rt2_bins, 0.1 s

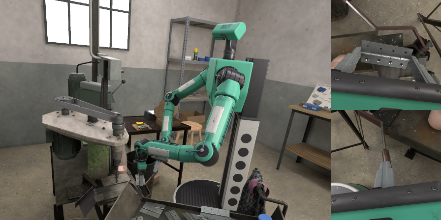R 433 135 66, 21 67 -71, 96 -29 1, 0. L 500 304 112, 0 -1 -100, -29 96 -1, 100. Base. Camera 325 1344 836, 6 -96 -27, -99 -9 9

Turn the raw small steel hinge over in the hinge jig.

0 128 128 128 128 128 128 255 128 129 128 128 128 166 38 128 128 128
